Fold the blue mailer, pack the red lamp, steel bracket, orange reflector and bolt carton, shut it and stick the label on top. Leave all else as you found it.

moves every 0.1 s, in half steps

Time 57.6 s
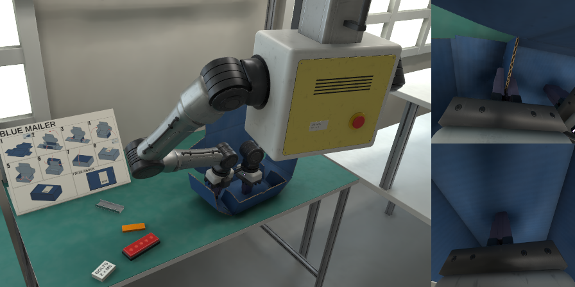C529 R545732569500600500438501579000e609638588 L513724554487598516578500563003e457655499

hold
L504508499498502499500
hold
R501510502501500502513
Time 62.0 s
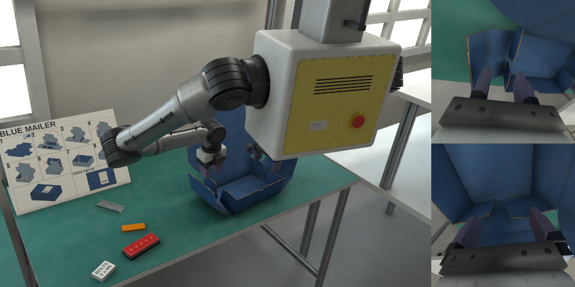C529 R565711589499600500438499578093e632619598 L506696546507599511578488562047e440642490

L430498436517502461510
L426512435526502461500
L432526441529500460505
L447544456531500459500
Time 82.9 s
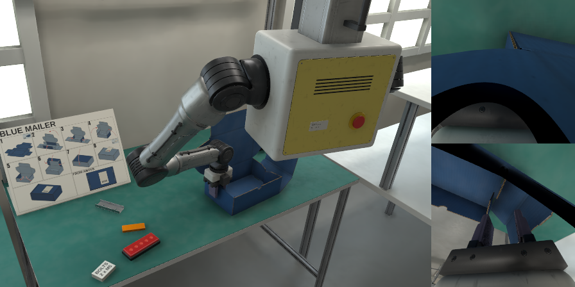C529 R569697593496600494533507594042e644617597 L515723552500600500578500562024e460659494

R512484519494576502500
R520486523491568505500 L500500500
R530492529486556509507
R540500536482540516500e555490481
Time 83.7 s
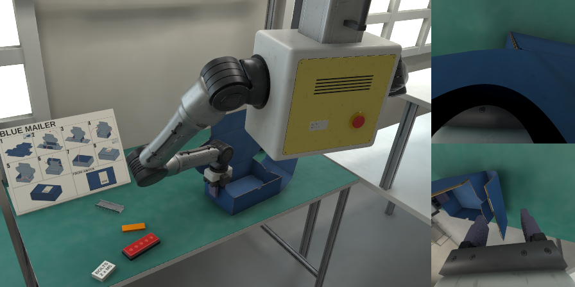C529 R587698609466590472570544556062e664617588 L515723552500600500578500562021e460658494

R538554530467500542500 L500500500500500500479
R506570505467500543500
R483576486472500540500
R480552483482500524500
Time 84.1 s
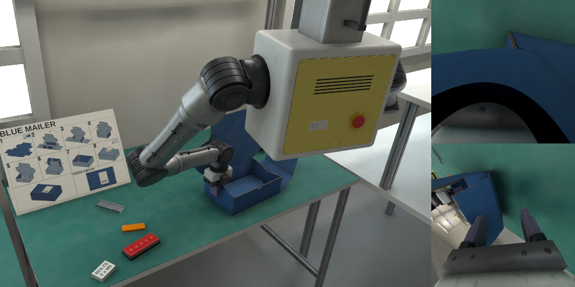C529 R588712610443568454553573542062e660631582 L515723552500600500578500562009e460658494

hold
hold
hold
hold
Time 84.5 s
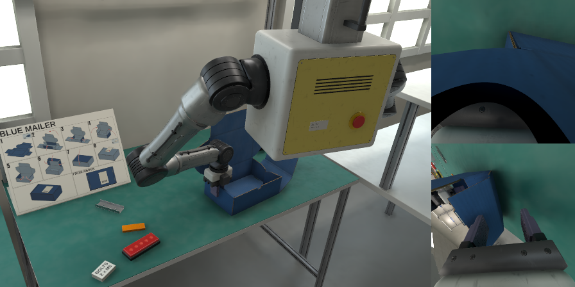C529 R587713610442567454552574541062e658634582 L515723552500600500578500562009e460658494

hold
hold
L499502502
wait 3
R483496491499500502503 L497502503
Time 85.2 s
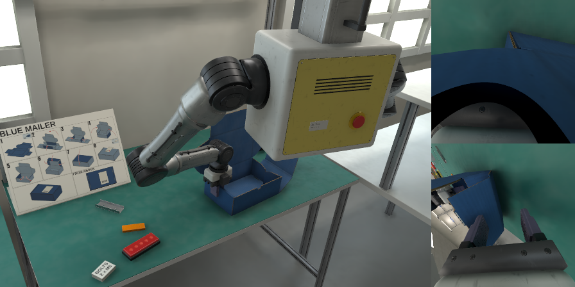C529 R587713609442567454552574542062e658634582 L515723552500600500578500562009e460658494

R466494477497500503506 L495502504
R455498470
R457504467499500502509e490506501
R456508465e486508502
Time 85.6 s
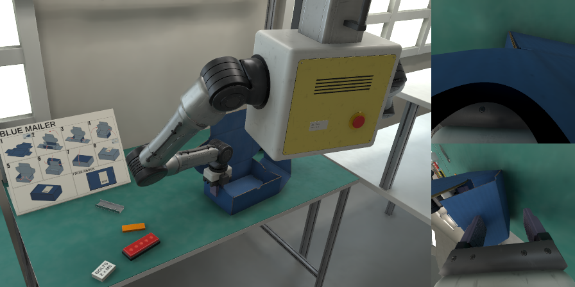C529 R578713603440565453551576540071e657635581 L514723552500600500579500562009e459658494

R456510465
R459510469
R464508471500500500494
R464502471
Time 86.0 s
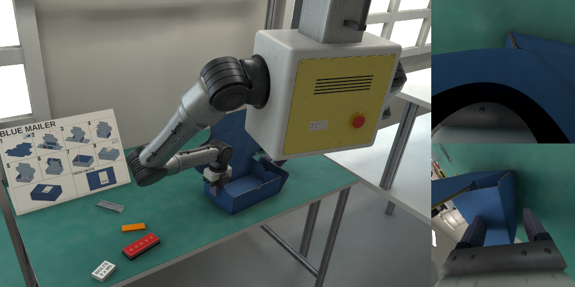C529 R570714596440565453550576540071e654637581 L514723552500600500578500562009e459658494

R464498471503500497492
R470496476507500489500
R475496478513500481500
R478498482520500475500e481466533
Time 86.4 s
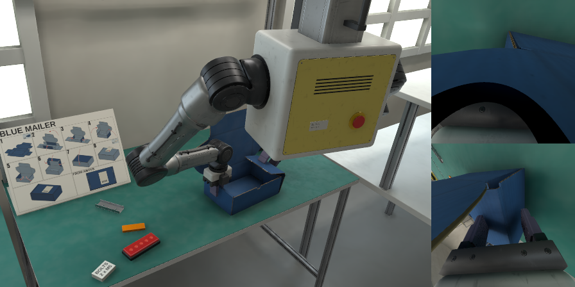C529 R563713591446573458557568545064e652636583 L514723552500600500578500562009e459658494

R479500486523500472500e474460539
R481502487522498470500
R483504486522500470497
R486506488522500470500
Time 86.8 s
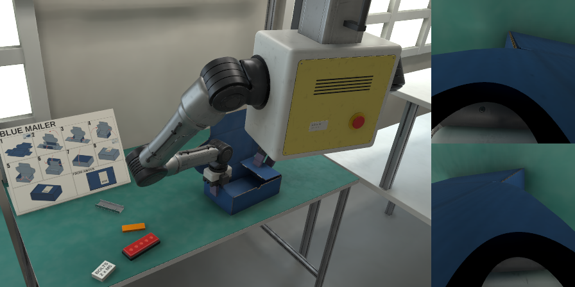C529 R560714588464589471570546555064e645629591 L514723552500600500579500562009e459658494

R486508490522500470495
R490512495522500470500
R495514497524500470496
R498516499524500470500e447498510
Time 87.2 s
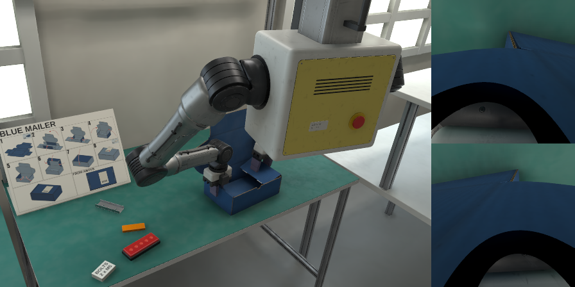C529 R558716587484598487577520561055e635627594 L514723552500600500578500562009e459658494

R500518500522500470495e446500508
R503520503522500470500e447504504
R503522503523500472494
R506522506525500472500
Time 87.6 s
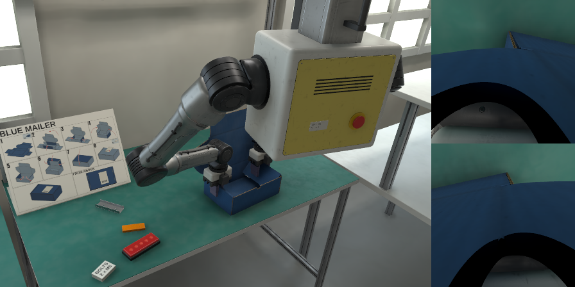C529 R559720588505600505578493562045e624627595 L514723552500600500578500562009e459658494

R506522505522500470492
R511522507521500473500
R508526506518500478492
R512524507512500484500
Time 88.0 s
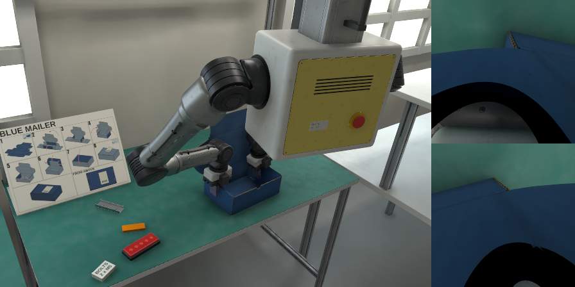C529 R562723591523595519575470559037e615630594 L514723552500600500578500562009e459658494

R515522508505500490500
R515526508503500495500
R514528506503500495492
R512520505
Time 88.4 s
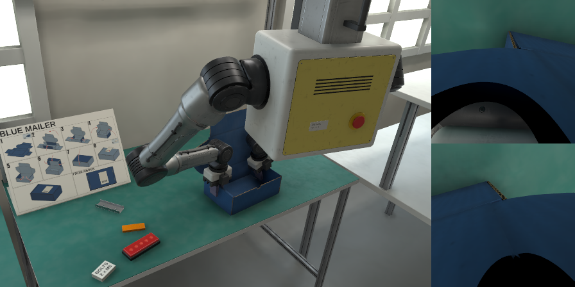C529 R564726592526594521574466558029e614631593 L514723552500600500578500562009e459658494

R509516503499500498495
R509512503
R511514503 L498504501
R511516503
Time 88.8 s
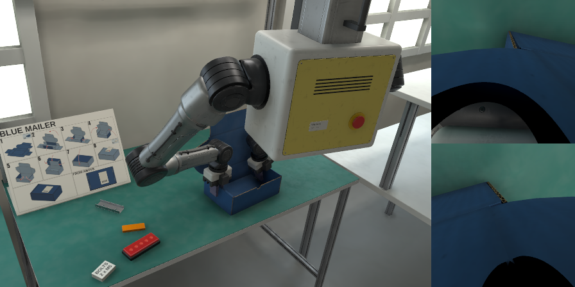C529 R564727592525594521574467558027e615631593 L514723552500600500578500562009e459658494

R512518505e493504498
R512520505
R514520504
R514522504
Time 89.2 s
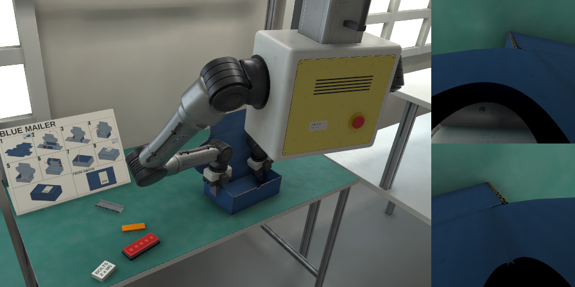C529 R564727592526594521574467558027e614631593 L514723552500600500578500562009e459658494

hold
hold
hold
hold
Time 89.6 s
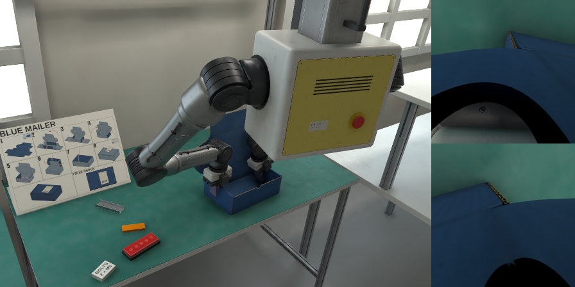C529 R564727592526594521574467558028e614631593 L514723552500600500578500562009e459658494

hold
hold
hold
hold
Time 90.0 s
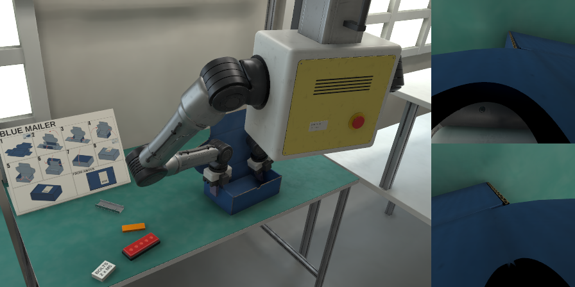C529 R564727592526594521574467558028e614631593 L514723552500600500578500562009e459658494

hold
R512518505
hold
hold
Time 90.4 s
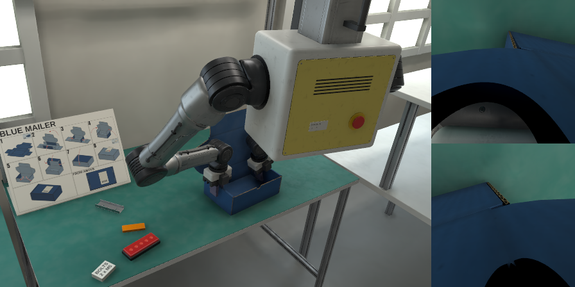C529 R564727592526594521574467558028e614631593 L514723552500600500578500562009e459658494

R509520503
R507524502
hold
R507524502499500498510
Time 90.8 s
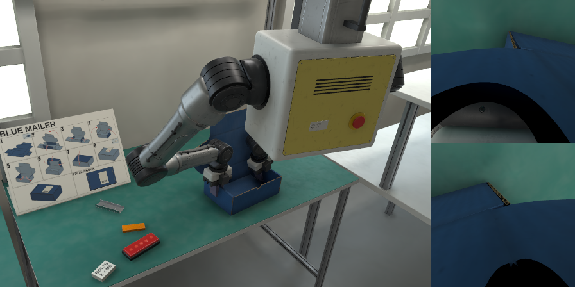C529 R564727592526594521574466558028e613631593 L514723552500600500578500562009e459658494

hold
hold
R507522502500500500496
hold
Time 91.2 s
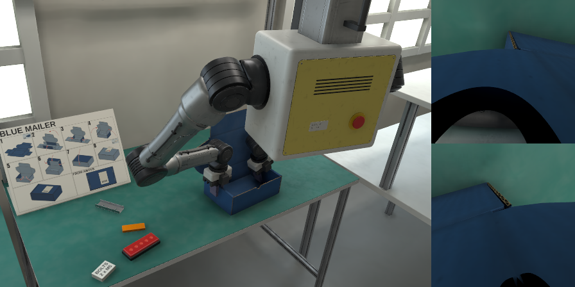C529 R564728592526594522574466558038e613632593 L514723552500600500578500562009e459658494

hold
hold
R503502497499500498509
R500488494
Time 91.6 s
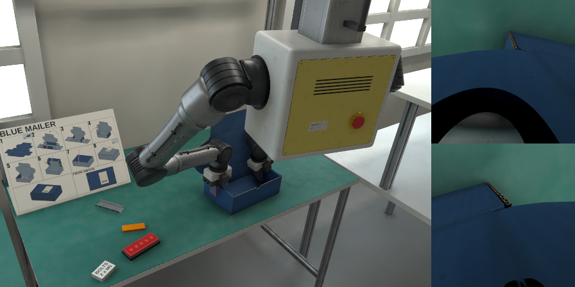C529 R564727592527594521574465558029e613632593 L514723552500600500579500562009e459659494

R498486494
hold
R498498499
hold
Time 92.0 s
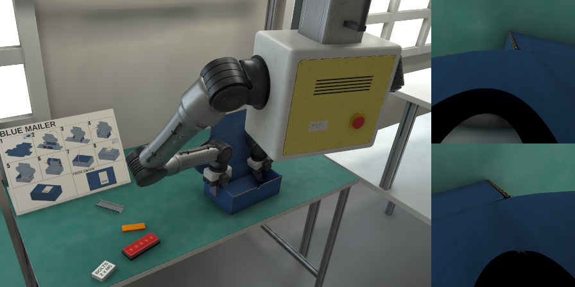C529 R564726592527594521574466558038e614631593 L514723552500600500579500562009e459658494

R500500500
hold
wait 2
R498472499486500517503 L498504501500500500510
R497438497475498533500 L498504501500500500514
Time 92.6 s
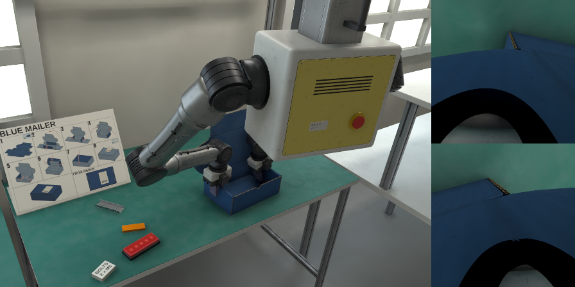C529 R563724591523596518575471559038e616629594 L514723552500600500578500562009e459658494

R499416502473496533500e582442527
R498412501477490528497e568440523 L502502501500500500524
R501418504483474520500e554442519 L499500498
R512432511489460512493e545444516 L499494498
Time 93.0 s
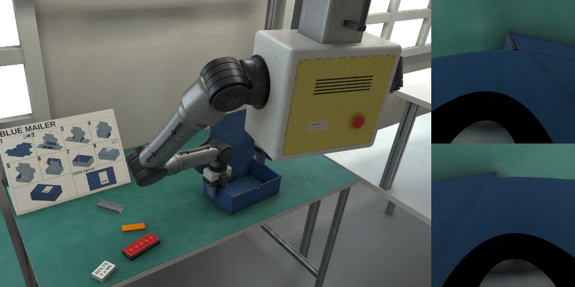C529 R563706591502600503572496569041e631617599 L514723552500600500579500562033e459658494

R520442519493446504500 L500458500
R526450523496436501500 L498420499500500500513
R524452524500432500500 L485412486500504500500
R526454523500432500497 L472430469498510501528
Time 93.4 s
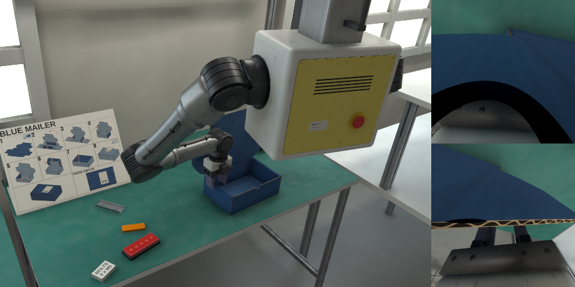C529 R568694596500600500535500594034e638606602 L513710551500600501579499561046e455655494

R526454523500434500500e525444507 L453456448496518501500
R526452523500434500500 L438474435496526501526
R522452525499434498500 L432486427496538501500e431444444
R516454526499434498500 L431494425496550499500e433436445
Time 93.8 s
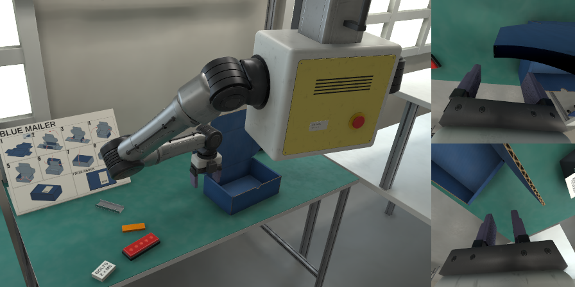C529 R574684601500600500487500599031e643595603 L501703538499600498590501545081e442646484

R498450536500438500500 L432498429496560499500
R480448544500444500500 L433502431494564500500
R462446553500450500500 L435508430494564500500
R452448554500456500500 L433516431494560500500
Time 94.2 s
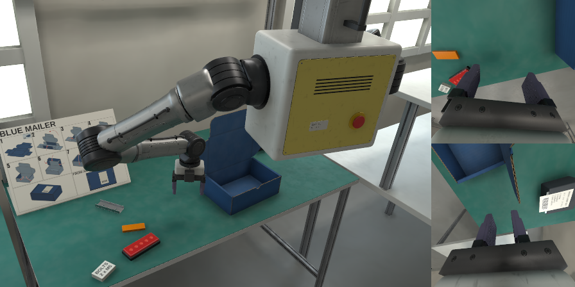C529 R570673610500600500447500585031e642587604 L487703523498600495600502500081e431632473

R465468536500474500500 L432524429496552501500
R487490512 L432532427496544501500
L433536424496540501500
L433538426496540501500
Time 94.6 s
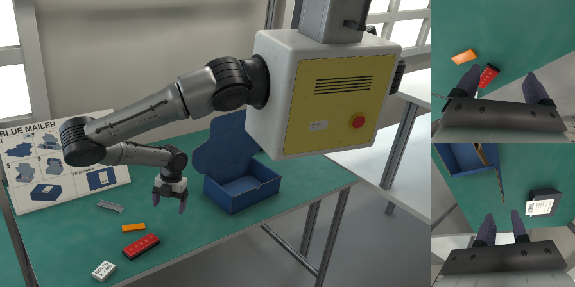C529 R566669615500600500438500578031e638585605 L473709508496600493594502466081e425622461

L430538429496540499500
L432538429496538499500
L432538427498538501500
L437536431498536501500
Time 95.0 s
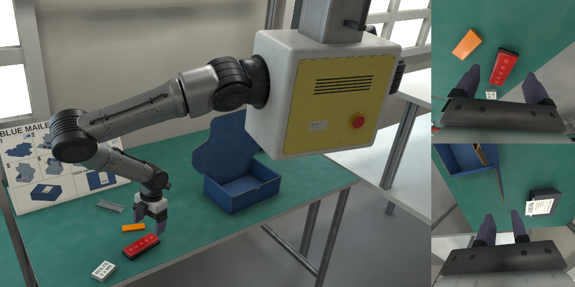C529 R566669615500600500438500579031e638585605 L458718492494600493580501440081e424613452

L457522457498524501500
L485508484
hold
hold
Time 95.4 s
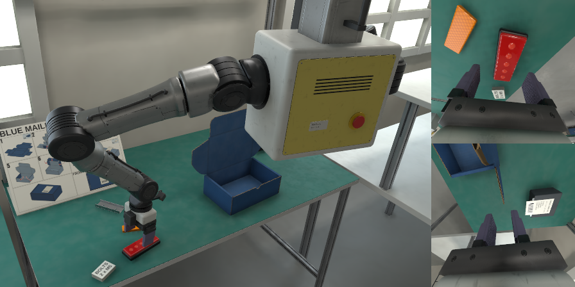C529 R566669615500600500438500579031e638585605 L453721487493599493573500432081e423611450

hold
hold
L501500502
L501500504
hold
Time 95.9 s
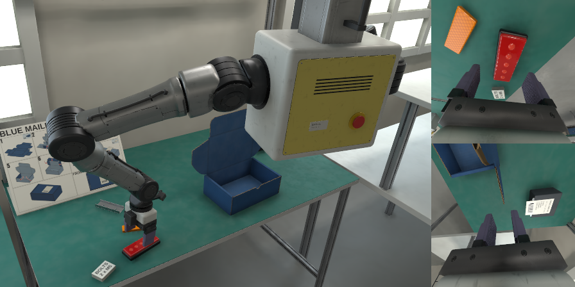C529 R566669615500600500438500579031e638585605 L453721487493599492573500432081e423611450

hold
hold
L504508501
L509516501
L513520502
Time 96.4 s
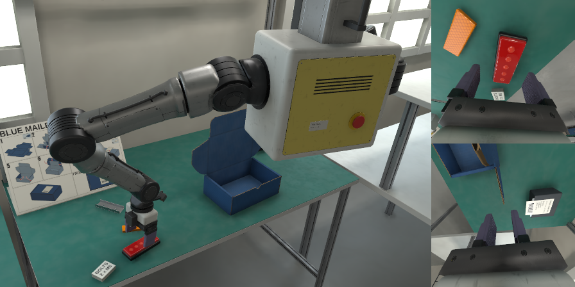C529 R566669615500600500438500579031e638585605 L454722487493599492573500432081e424613451

L511518503
L507510502
hold
hold
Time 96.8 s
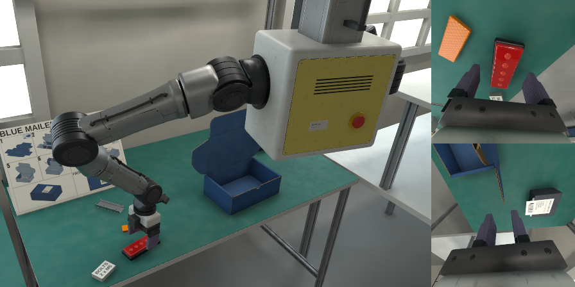C529 R566669615500600500438500579031e638585605 L456725488493599492573500432081e424616452

hold
hold
L500514500500500500494
L500528500e505518515
L502534499500500500493
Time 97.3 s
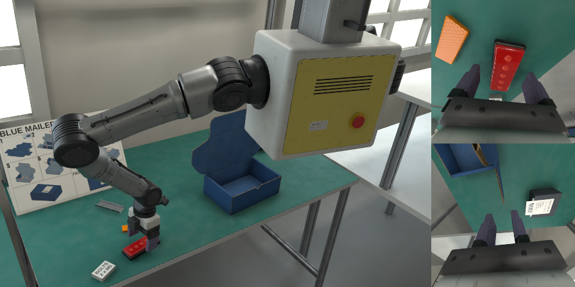C529 R566669615500600500438500579031e638585605 L456727488493599492573500432081e425618453

L501532502
L500520500
L500506500500500500494
hold
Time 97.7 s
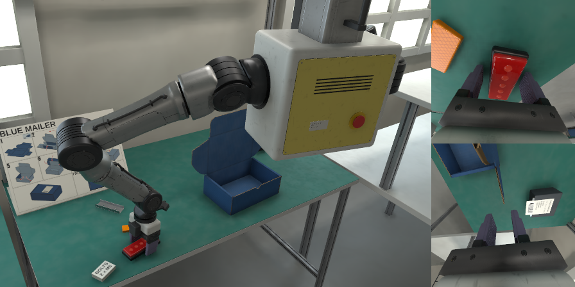C529 R566669615500600500438500579031e638585605 L456732488493599492574500432068e426621455

L499500498500500500493
hold
L500500500500500500493
hold
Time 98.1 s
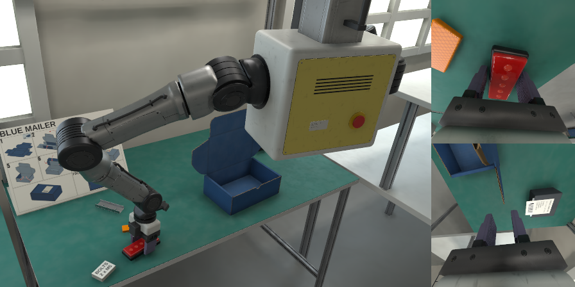C529 R566669615500600500438500579031e638585605 L456732488493599492574500432054e426620455

L500500500500500500493
L500500500
L500500500500500500493
hold
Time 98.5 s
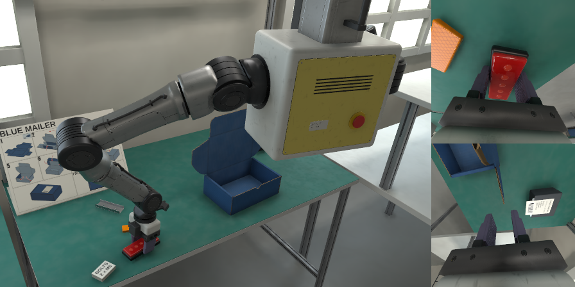C529 R566669615500600500438500579031e638585605 L456732488493599492574500432049e426620455

hold
hold
L503474503
L509448510
L525440528500502500500
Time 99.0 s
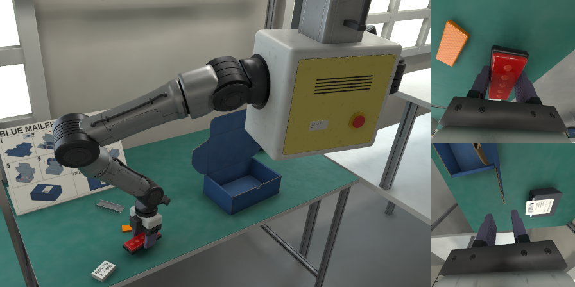C529 R566669615500600500438500579031e638585605 L457725489493599492573500432049e425617454

L544446547500504500500
L561452563500504500500
L567452567500504500500
L567452567500504500500
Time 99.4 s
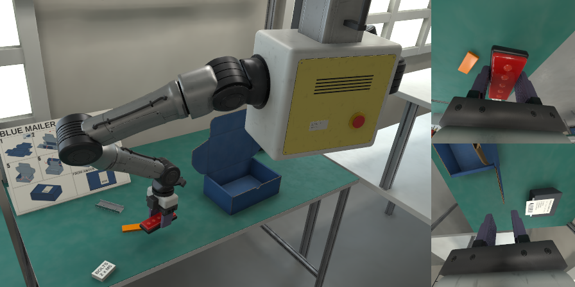C529 R566669615500600500438500579031e638585605 L470714502492599493571500430049e425620458

L565454568500504500500
L567456567500506500500
L567458567500506500500e515536569
L567466569500506500500
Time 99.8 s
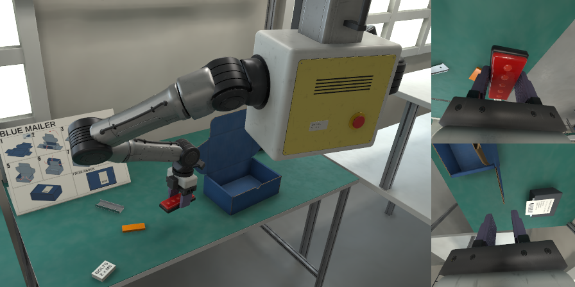C529 R566669615500600500438500579031e638585605 L484705517492599493568501427049e428627470

L568476573500506500500
L573488574499508498500
L575496575500508500500
L573498576500506500500
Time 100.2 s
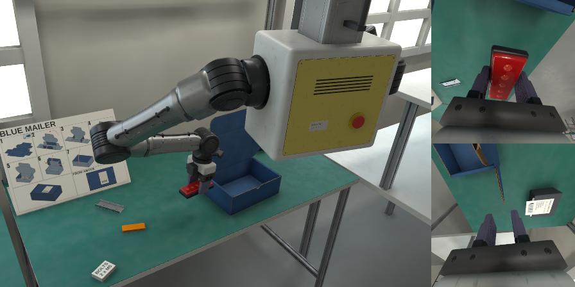C529 R566669615500600500438500579031e638585605 L497703530492599493565500424049e436637488

L573500576500506500500
L573500576
L573500576
L573500574e566520578
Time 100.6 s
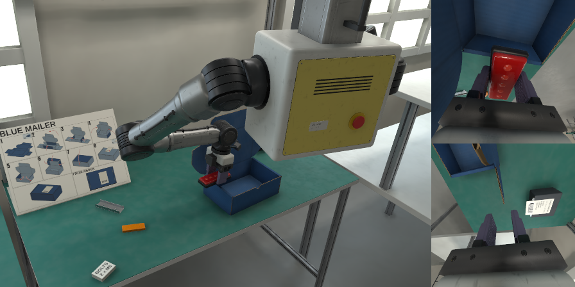C529 R566669615500600500438500579031e638585605 L515703549492599493563500422049e449645505

L573500576502502499500e570514577
L573500576e574510571
L575500575e577508568
L575500575
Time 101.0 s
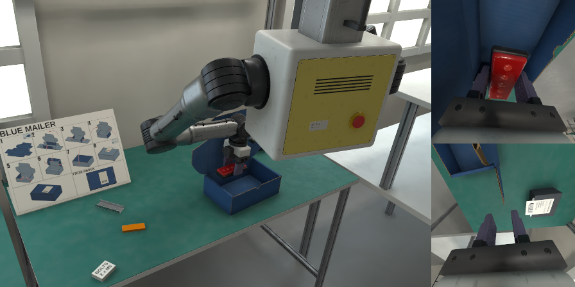C529 R566669615500600500438500579031e638585605 L531703565492599493562500422049e465648521

L573500576
L573500576500502500500
L569500569
L544500543
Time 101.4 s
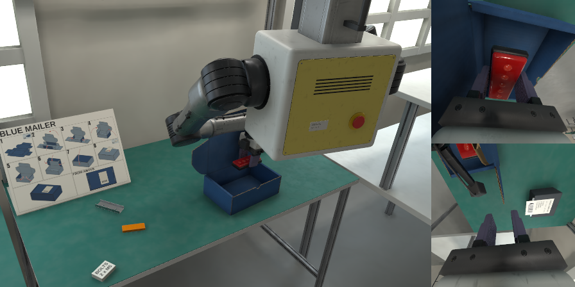C529 R566669615500600500438500579031e638585605 L546703580491599493561500421049e483647534

hold
L496500499
hold
L501500502
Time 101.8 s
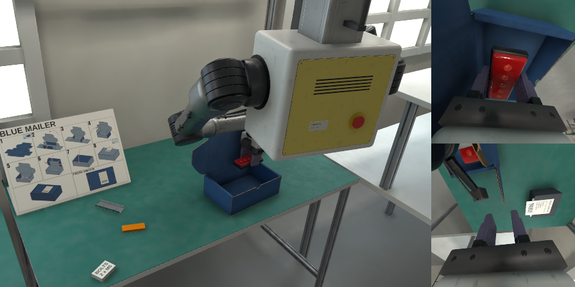C529 R566669615500600500438500579031e638585605 L546703581492599493561500421049e485647535

hold
L500516500
L501546498
L503572497
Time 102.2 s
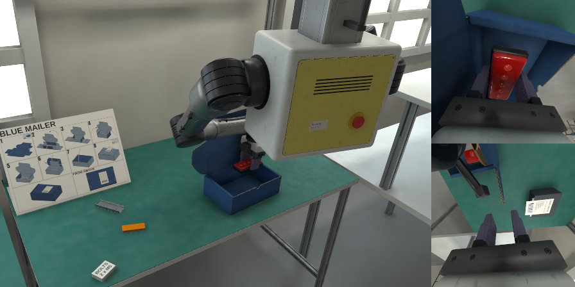C529 R566669615500600500438500579031e638585605 L546710581491599493561500421049e486648534

L501582498
L500582500
L500576500
L500562500
